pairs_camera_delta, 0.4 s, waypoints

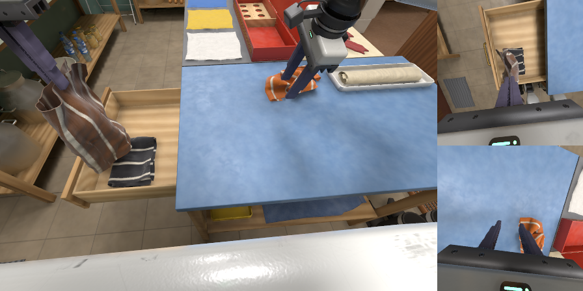R 191 -164 489, -6 33 94, -8 -94 33, 51. L -330 -130 369, 0 56 83, 100 -7 5, 3. Base. Head -5 56. Camera 1250, 0 -56 -83

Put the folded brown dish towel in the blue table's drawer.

R: position x=+0 y=+0 z=-1 rotation rx=-0.2 ry=+0.0 rz=+0.0 | L: position x=-6 y=+10 z=+15 rotation rx=+0.0 ry=+0.0 rz=-0.1 grip=-3 | base forward=+0 left=+0 turn_left=+0.0
